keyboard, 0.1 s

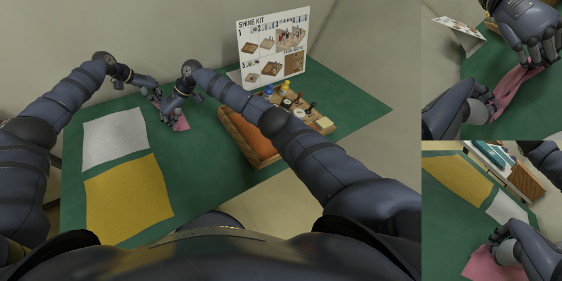R -151 485 396, -1 100 -1, -91 -2 -42, 0, tips 14 52 119, 21 58 126, 4 58 126, -13 51 122, -28 52 109. L -256 481 526, 1 100 0, -91 1 -42, 0, tips 21 -49 120, 21 -62 127, 3 -50 123, -13 -50 121, -28 -52 109. Base. Head -3 57. Camera 526, 0 84 54, 100 0 0

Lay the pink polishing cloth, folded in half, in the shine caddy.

R> a2 f3 s2 L> a2 f4 s1
